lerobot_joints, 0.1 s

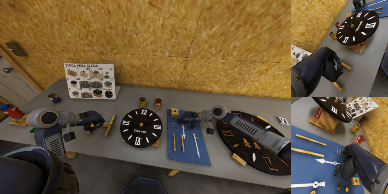R joints 61 77 -107 86 111 -47 -59, 475 -199 35, 1 3 -100, 33 94 3, 13, tips 17 27 106, 17 67 108, 6 43 74, -10 40 66, -21 39 60. L joints 87 25 -46 126 61 -113 -36, 331 302 144, 0 0 -100, -82 57 0, 0, tips 17 -40 105, 19 -51 108, 7 -44 68, -10 -41 60, -22 -40 55. Torso joints 649. Base. Camera 114 12 633, 70 10 -70, 15 -99 0
{"right_j1.pos": 60.7, "right_j2.pos": 76.6, "right_j3.pos": -107.0, "right_j4.pos": 86.3, "right_j5.pos": 111.2, "right_j6.pos": -46.9, "right_j7.pos": -59.2, "right_grip.pos": 14, "right_thumb_x.pos": 17.3, "right_thumb_y.pos": 26.7, "right_thumb_z.pos": 106.1, "right_index_x.pos": 17.2, "right_index_y.pos": 67.1, "right_index_z.pos": 108.2, "right_middle_x.pos": 6.0, "right_middle_y.pos": 43.2, "right_middle_z.pos": 73.6, "right_ring_x.pos": -10.3, "right_ring_y.pos": 40.2, "right_ring_z.pos": 65.7, "right_little_x.pos": -21.1, "right_little_y.pos": 38.8, "right_little_z.pos": 59.8, "left_j1.pos": 86.5, "left_j2.pos": 24.5, "left_j3.pos": -46.1, "left_j4.pos": 125.6, "left_j5.pos": 60.6, "left_j6.pos": -112.9, "left_j7.pos": -35.5, "left_grip.pos": 0, "left_thumb_x.pos": 17.2, "left_thumb_y.pos": -39.8, "left_thumb_z.pos": 105.4, "left_index_x.pos": 19.4, "left_index_y.pos": -51.4, "left_index_z.pos": 107.5, "left_middle_x.pos": 6.7, "left_middle_y.pos": -43.7, "left_middle_z.pos": 67.7, "left_ring_x.pos": -9.8, "left_ring_y.pos": -41.1, "left_ring_z.pos": 60.4, "left_little_x.pos": -21.8, "left_little_y.pos": -39.8, "left_little_z.pos": 54.7, "t1.pos": 648.9, "forward.pos": 0.0, "left.pos": 0.0, "turn_left.pos": 0.0}

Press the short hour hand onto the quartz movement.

{"right_j1.pos": 60.3, "right_j2.pos": 75.0, "right_j3.pos": -107.5, "right_j4.pos": 85.0, "right_j5.pos": 110.5, "right_j6.pos": -46.4, "right_j7.pos": -60.1, "right_grip.pos": 14, "right_thumb_x.pos": 17.4, "right_thumb_y.pos": 26.7, "right_thumb_z.pos": 106.0, "right_index_x.pos": 17.1, "right_index_y.pos": 67.4, "right_index_z.pos": 108.1, "right_middle_x.pos": 5.7, "right_middle_y.pos": 43.4, "right_middle_z.pos": 73.6, "right_ring_x.pos": -10.4, "right_ring_y.pos": 40.3, "right_ring_z.pos": 65.6, "right_little_x.pos": -20.6, "right_little_y.pos": 38.7, "right_little_z.pos": 59.9, "left_j1.pos": 86.5, "left_j2.pos": 24.5, "left_j3.pos": -46.1, "left_j4.pos": 125.6, "left_j5.pos": 60.6, "left_j6.pos": -112.9, "left_j7.pos": -35.5, "left_grip.pos": 1, "left_thumb_x.pos": 17.4, "left_thumb_y.pos": -41.0, "left_thumb_z.pos": 105.1, "left_index_x.pos": 20.1, "left_index_y.pos": -49.4, "left_index_z.pos": 106.5, "left_middle_x.pos": 6.7, "left_middle_y.pos": -43.8, "left_middle_z.pos": 67.2, "left_ring_x.pos": -9.9, "left_ring_y.pos": -41.0, "left_ring_z.pos": 60.5, "left_little_x.pos": -21.2, "left_little_y.pos": -40.2, "left_little_z.pos": 54.2, "t1.pos": 648.9, "forward.pos": 0.0, "left.pos": 0.1, "turn_left.pos": 0.0}
